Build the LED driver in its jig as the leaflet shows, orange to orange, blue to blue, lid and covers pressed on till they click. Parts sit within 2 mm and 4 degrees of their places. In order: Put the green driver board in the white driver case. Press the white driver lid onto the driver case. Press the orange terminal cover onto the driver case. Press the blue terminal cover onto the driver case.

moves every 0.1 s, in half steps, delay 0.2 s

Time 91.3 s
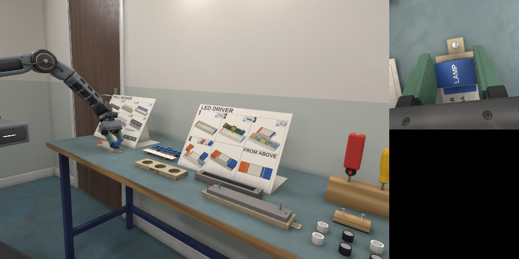C511 R405576532548579462438500422043e335482504

hold
R498506500
R498510502500498502500
R500514502
R500514500
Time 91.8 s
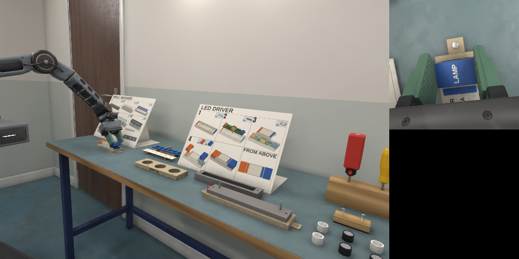C511 R405577532548579462438500422043e335483504

R500510500
hold
hold
R500512500
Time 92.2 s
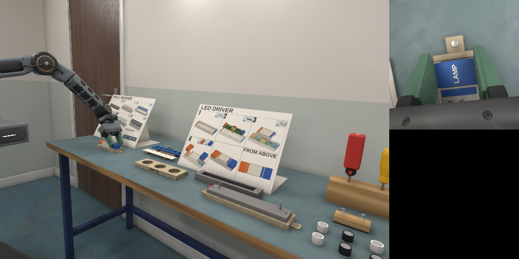C511 R405578532548579462438500421043e336484505

R500518500
R500522500
R500524500
R500524500500500502500
hold
